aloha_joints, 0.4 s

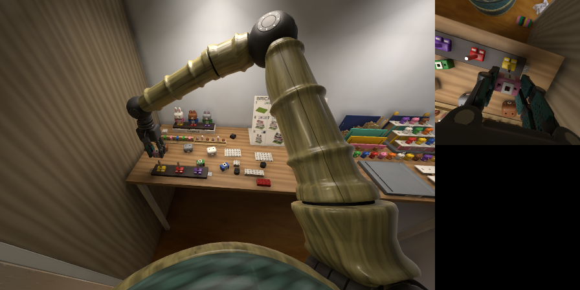R joints 123 9 55 98 -58 -62 90, 698 114 889, 0 -1 -100, 35 94 -1, 43. Torso joints 520. Base. Head -16 41. Camera 131 -24 1376, 72 -21 -66, -28 -96 0
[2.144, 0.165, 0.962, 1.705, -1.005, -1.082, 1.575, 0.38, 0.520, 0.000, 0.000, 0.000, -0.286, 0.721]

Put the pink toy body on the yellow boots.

[2.143, 0.154, 0.949, 1.729, -1.013, -1.052, 1.600, 0.28, 0.520, 0.000, 0.000, 0.000, -0.283, 0.721]
